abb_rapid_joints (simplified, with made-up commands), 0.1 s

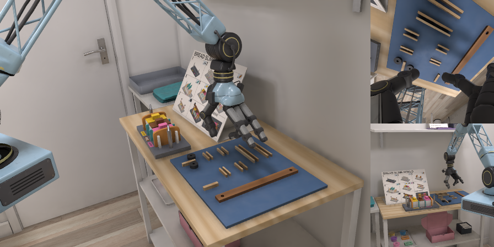R joints 29 38 -1 100 -4 47 71, 614 -346 132, -12 -1 -99, -14 -99 2, 50, tips 0 -42 168, 30 124 157, 0 32 160, -30 124 157. Torso joints 495. Camera -215 -858 633, 71 57 -42, 58 -81 -11
MoveAbsJ [29.3,38.0,-1.4,100.3,-4.1,47.5,70.7], v10, fine, tool0;
g_MoveTo 50.5;
Set_thumb [0.0,-42.3,168.3];
Set_index [30.3,124.4,157.0];
Set_middle [0.0,31.5,160.3];
Set_ring [-30.3,124.4,156.9];
Set_torso [495.4];

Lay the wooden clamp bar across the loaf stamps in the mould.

MoveAbsJ [32.4,38.6,-3.2,100.4,-0.6,44.0,73.2], v300, fine, tool0;
g_MoveTo 40.0;
Set_thumb [0.0,-32.3,158.3];
Set_index [30.3,124.4,156.8];
Set_middle [0.0,29.5,160.3];
Set_ring [-30.3,124.4,156.8];
